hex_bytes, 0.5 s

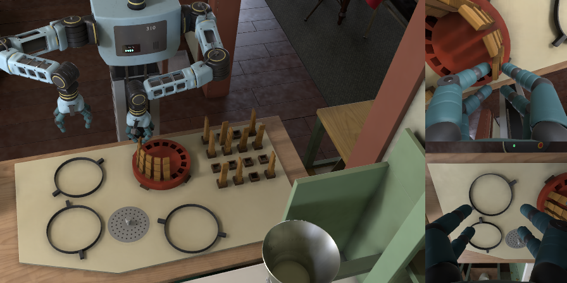R -382 1316 1185, 0 100 0, 96 0 28, 65, tips 19 -40 131, 19 40 131, -19 41 131, -19 -40 131. L -166 1434 1241, 3 100 -1, -99 3 11, 14, tips 19 15 131, 19 -15 131, -19 -14 131, -19 14 131. Base. Camera 2455, 5 76 65, 100 -7 0

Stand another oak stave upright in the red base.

8007FC8018008008006D080080080080080080080080080080080080065850564B7F07DF737CE7800800800800800800800800800800800800800800800
